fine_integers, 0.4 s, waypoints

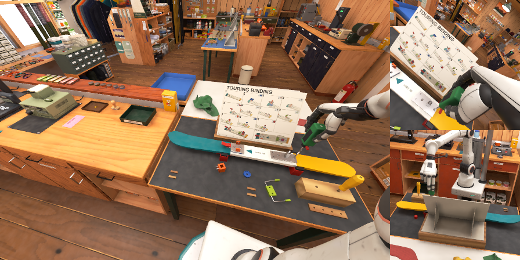R 601 -150 256, -2 -2 -100, 97 25 -2, 35, tips 26 38 177, 33 95 179, 8 93 177, -15 61 79, -31 59 73. Base. Camera 18 185 700, 66 25 -70, 36 -93 0
60052,-15030,25583,-19200,-24830,398,3516,2584,3759,17710,3327,9484,17858,800,9326,17731,-1467,6104,7932,-3120,5942,7255,0,0,0

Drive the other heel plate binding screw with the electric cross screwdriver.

60030,-15037,25084,-19175,-24816,328,1939,2983,7960,16208,3053,7219,17151,765,7605,17011,-1504,6158,7885,-3050,5933,7264,30,96,1
